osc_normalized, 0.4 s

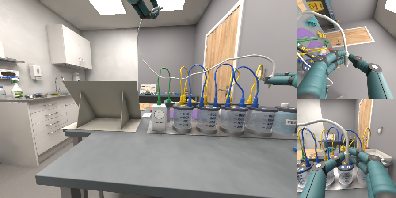R 630 -300 262, 99 9 6, 9 -100 4, 7, tips 0 -11 144, 12 13 146, -12 13 146. L 600 101 518, 93 -37 -4, -4 -21 98, 6, tips 0 13 144, 12 -10 146, -12 -12 146. Base. Camera 198 22 245, 96 24 -14, 24 -97 0

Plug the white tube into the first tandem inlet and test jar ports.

[0.027, -0.363, 0.127, -0.011, -0.020, -0.139, 1.00, 0.000, 0.000, 0.000, 0.000, 0.000, 0.000, 0.000, 0.000, 0.000, 0.040, -0.244, -0.444, 0.711, -0.348, -0.072, 1.00, 0.000, 0.000, 0.000, 0.000, 0.000, 0.000, 0.000, 0.000, 0.000, 0.000, 0.000, 0.000]
